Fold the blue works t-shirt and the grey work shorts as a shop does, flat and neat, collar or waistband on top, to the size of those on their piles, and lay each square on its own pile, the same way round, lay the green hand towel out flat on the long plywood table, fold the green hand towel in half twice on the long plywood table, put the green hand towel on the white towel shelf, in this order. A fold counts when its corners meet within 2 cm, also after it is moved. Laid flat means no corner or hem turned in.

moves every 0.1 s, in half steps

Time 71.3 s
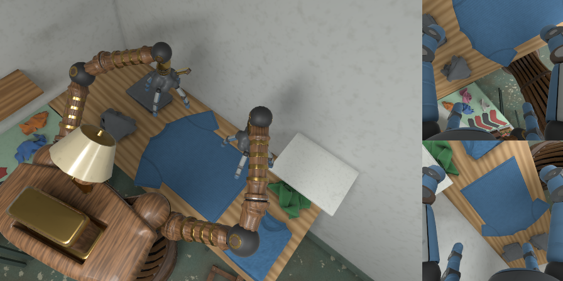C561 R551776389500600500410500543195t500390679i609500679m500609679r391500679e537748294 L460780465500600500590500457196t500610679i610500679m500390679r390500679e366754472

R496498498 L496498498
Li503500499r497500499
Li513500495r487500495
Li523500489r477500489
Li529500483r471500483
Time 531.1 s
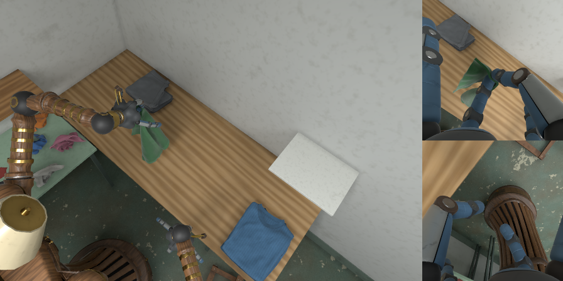C561 R479881318493599510435503424048t500466679i646500657m500534679r354500657e507806210 L430777445530563572557428540000t500510679i623500675m500493681r384500677e315757431

hold
hold
hold
hold
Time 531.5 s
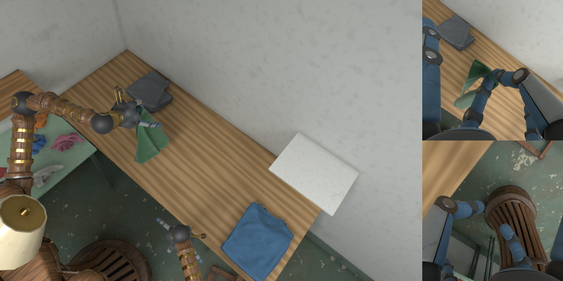C561 R479881318493599510435503424048t500466679i646500657m500534679r354500657e507806210 L430777445530563572557428540000t500510679i623500675m500493681r384500677e315757431

hold
hold
hold
hold
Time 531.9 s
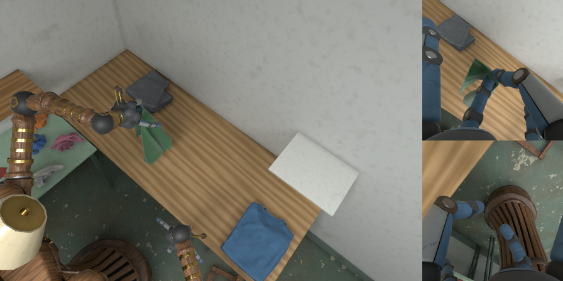C561 R479881318493599510435503424048t500466679i646500657m500534679r354500657e507806210 L430777445530563572557428540000t500510679i623500675m500493681r384500677e315757431

hold
hold
hold
hold
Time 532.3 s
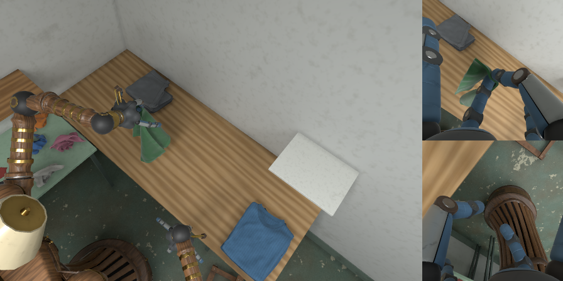C561 R479881318493599510435503424048t500466679i646500657m500534679r354500657e507806210 L430777445530563572557428540000t500510679i623500675m500493681r384500677e315757431

hold
hold
hold
hold
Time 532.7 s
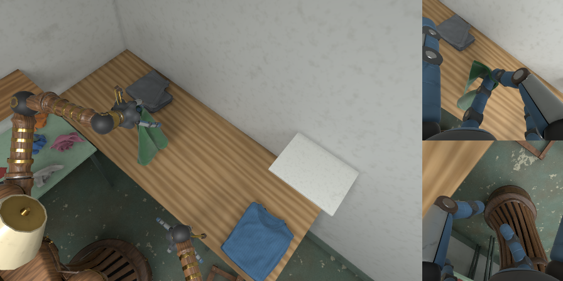C561 R479881318493599510435503424048t500466679i646500657m500534679r354500657e507806210 L430777445530563572557428540000t500510679i623500675m500493681r384500677e315757431

hold
hold
hold
hold
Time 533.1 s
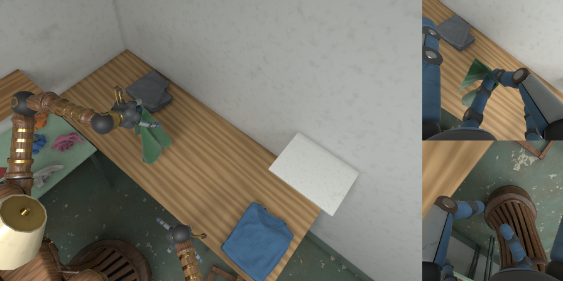C561 R479881318493599510435503424048t500466679i646500657m500534679r354500657e507806210 L430777445530563572557428540000t500510679i623500675m500493681r384500677e315757431

hold
hold
hold
hold
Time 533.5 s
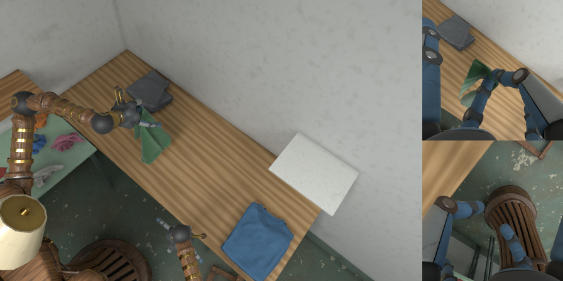C561 R479881318493599510435503424048t500466679i646500657m500534679r354500657e507806210 L430777445530563572557428540000t500510679i623500675m500493681r384500677e315757431

hold
hold
hold
hold
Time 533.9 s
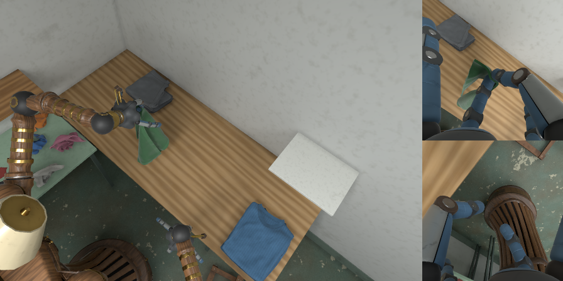C561 R479881318493599510435503424048t500466679i646500657m500534679r354500657e507806210 L430777445530563572557428540000t500510679i623500675m500493681r384500677e315757431

hold
hold
hold
hold
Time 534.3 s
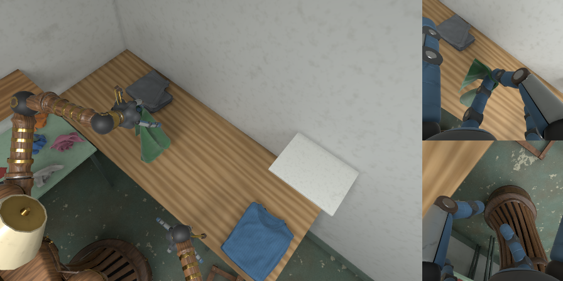C561 R479881318493599510435503424048t500466679i646500657m500534679r354500657e507806210 L430777445530563572557428540000t500510679i623500675m500493681r384500677e315757431

hold
hold
hold
hold
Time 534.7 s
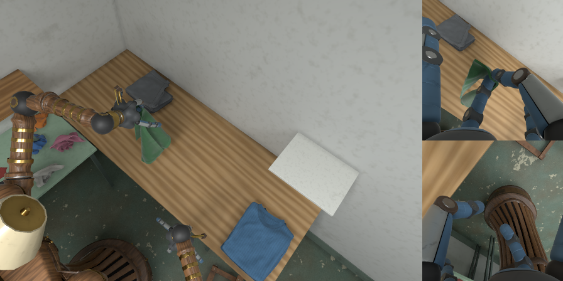C561 R479881318493599510435503424048t500466679i646500657m500534679r354500657e507806210 L430777445530563572557428540000t500510679i623500675m500493681r384500677e315757431

hold
hold
hold
hold
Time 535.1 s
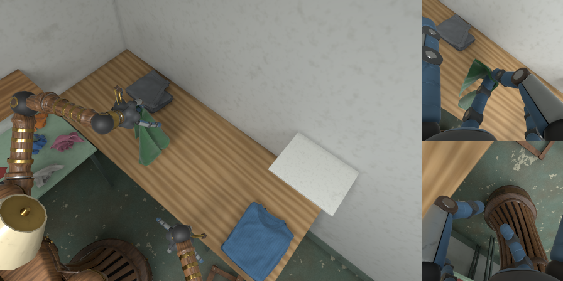C561 R479881318493599510435503424048t500466679i646500657m500534679r354500657e507806210 L430777445530563572557428540000t500510679i623500675m500493681r384500677e315757431

hold
hold
hold
hold
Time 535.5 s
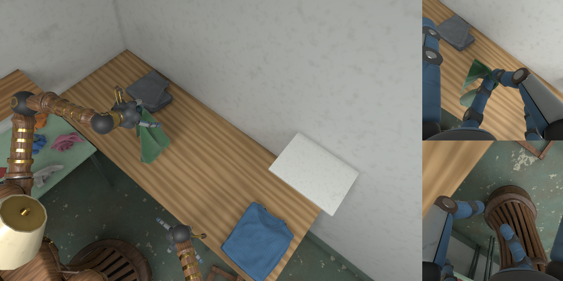C561 R479881318493599510435503424048t500466679i646500657m500534679r354500657e507806210 L430777445530563572557428540000t500510679i623500675m500493681r384500677e315757431

hold
hold
hold
hold
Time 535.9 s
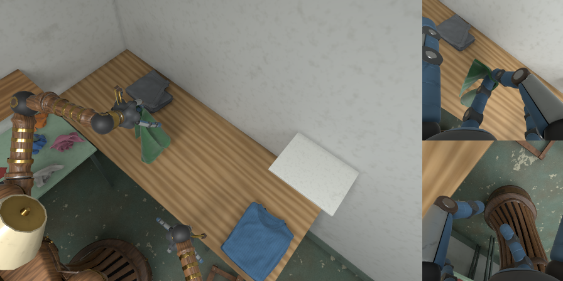C561 R479881318493599510435503424048t500466679i646500657m500534679r354500657e507806210 L430777445530563572557428540000t500510679i623500675m500493681r384500677e315757431

hold
hold
hold
hold
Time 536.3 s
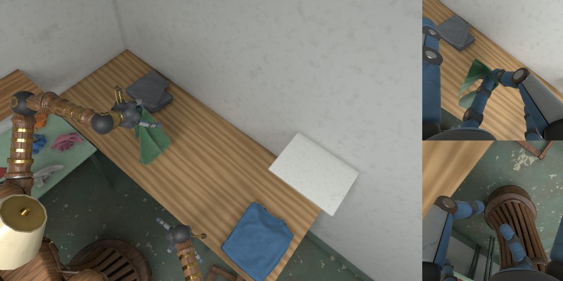C561 R479881318493599510435503424048t500466679i646500657m500534679r354500657e507806210 L430777445530563572557428540000t500510679i623500675m500493681r384500677e315757431

hold
hold
hold
hold
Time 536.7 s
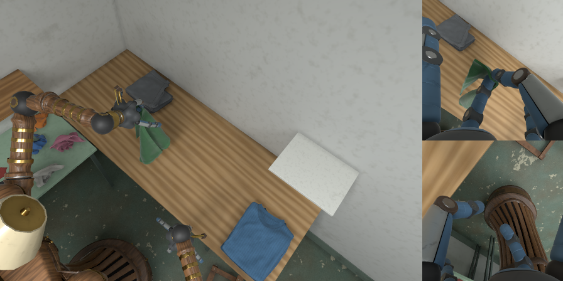C561 R479881318493599510435503424048t500466679i646500657m500534679r354500657e507806210 L430777445530563572557428540000t500510679i623500675m500493681r384500677e315757431

hold
hold
hold
hold
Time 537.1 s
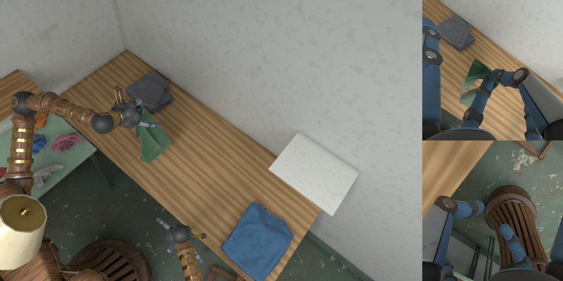C561 R479881318493599510435503424048t500466679i646500657m500534679r354500657e507806210 L430777445530563572557428540000t500510679i623500675m500493681r384500677e315757431

hold
hold
hold
hold
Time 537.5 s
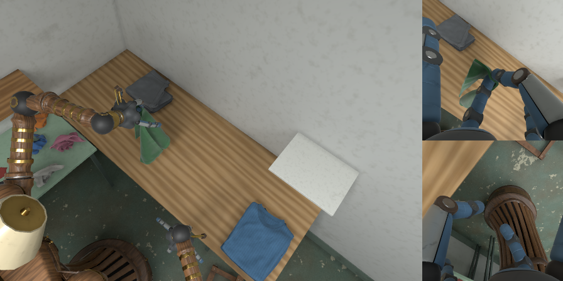C561 R479881318493599510435503424048t500466679i646500657m500534679r354500657e507806210 L430777445530563572557428540000t500510679i623500675m500493681r384500677e315757431

hold
hold
hold
hold
